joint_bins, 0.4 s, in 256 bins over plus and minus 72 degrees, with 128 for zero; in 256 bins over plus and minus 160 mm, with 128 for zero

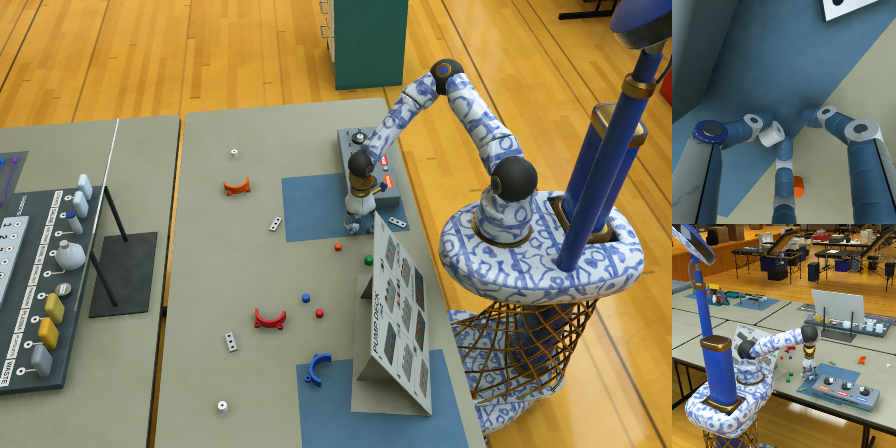R joints -105 -67 -120 117 -81 54 -60, 416 -188 816, 1 0 -100, -3 100 0, 28, tips 0 -21 147, 24 14 146, -14 9 147. Torso joints 580. Base. Camera 616 1058 2166, -7 -68 -73, -99 12 -1

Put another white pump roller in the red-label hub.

132 127 132 125 137 128 127 44 128 129 128 128 128 128 128 127 128 128 128 128 128
